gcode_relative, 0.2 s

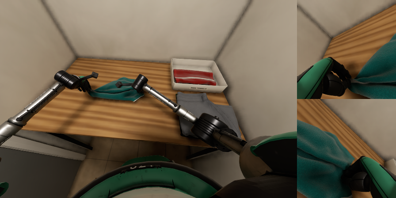R 553 -1 18, 5 0 -100, 100 -5 5, 0, tips 15 48 124, 22 55 127, 4 50 126, -12 47 122, -28 49 110. L 570 308 55, 6 3 -100, -94 -32 -7, 0, tips 15 -46 122, 21 -58 126, 5 -55 125, -13 -50 121, -28 -52 109. Base. Head -7 49. Camera 113 -9 527, 59 -8 -81, -12 -99 1

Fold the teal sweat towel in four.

T1 G91 G1 X0.0 Y0.4 Z3.5
T1 M100 (thumb) 1.8 10.9 -4.2
T1 M100 (index) -0.6 -5.1 -2.2
T1 M100 (middle) 0.7 -2.8 -1.4
T2 G91 G1 X0.0 Y0.0 Z0.0 A0.0 B0.0 C0.0 S0.1
